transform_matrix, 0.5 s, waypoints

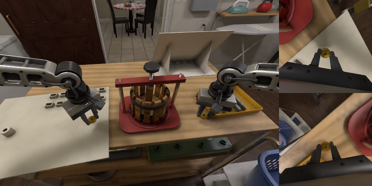R 433 -233 57, 0 0 -100, 23 97 0, 29. L 364 222 68, 0 -1 -100, -80 59 0, 29. Base. Head 5 44. Camera 122 8 464, 71 7 -70, 10 -100 0
right matrix: -0.973 0.230 0.002 0.433 0.230 0.973 0.004 -0.233 -0.001 0.005 -1.000 0.057; gripper: 0.029
left matrix: -0.594 -0.805 0.001 0.364 -0.805 0.594 -0.005 0.222 0.003 -0.004 -1.000 0.068; gripper: 0.029
base: 0.000 0.000 0.000
head: 0.096 0.771

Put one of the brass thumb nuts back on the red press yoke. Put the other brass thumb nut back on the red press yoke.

right matrix: -0.965 -0.261 0.000 0.452 -0.261 0.965 -0.001 -0.190 0.000 -0.001 -1.000 0.225; gripper: 0.000
left matrix: -0.229 -0.973 0.003 0.392 -0.973 0.229 -0.004 0.180 0.003 -0.004 -1.000 0.228; gripper: 0.019
head: 0.098 0.770
